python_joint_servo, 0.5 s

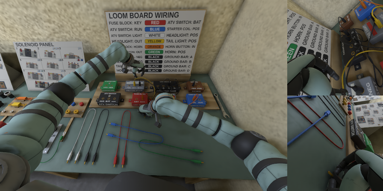R joints 59 17 -63 87 67 -65 11, 453 104 -2, 17 -4 -98, 20 98 0, 2, tips 15 28 90, 15 48 91, 5 37 54. L joints 63 43 -38 72 93 -77 0, 633 184 122, 8 6 -99, -64 77 -1, 12, tips 13 -22 105, 13 -57 106, 5 -36 63. Torso joints 278. Base. Head 14 43. Camera 120 21 544, 64 18 -74, 24 -97 -2
right.servo_j([1.036, 0.300, -1.099, 1.510, 1.174, -1.134, 0.187])
right.gripper.move(0.002)
right.move_thumb(0.015, 0.028, 0.090)
right.move_index(0.015, 0.048, 0.091)
right.move_middle(0.005, 0.037, 0.054)
left.servo_j([1.097, 0.746, -0.669, 1.255, 1.630, -1.336, -0.006])
left.gripper.move(0.012)
left.move_thumb(0.013, -0.022, 0.105)
left.move_index(0.013, -0.057, 0.106)
left.move_middle(0.005, -0.036, 0.063)
torso.move(0.278)
base.move(0.000, 0.000, 0.000)
head.move(0.243, 0.751)

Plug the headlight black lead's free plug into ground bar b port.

right.servo_j([1.056, 0.312, -1.090, 1.541, 1.196, -1.167, 0.217])
right.gripper.move(0.000)
right.move_thumb(0.016, 0.032, 0.089)
right.move_index(0.016, 0.044, 0.091)
right.move_middle(0.005, 0.038, 0.054)
left.servo_j([1.096, 0.747, -0.669, 1.256, 1.630, -1.336, -0.006])
left.move_index(0.013, -0.056, 0.106)
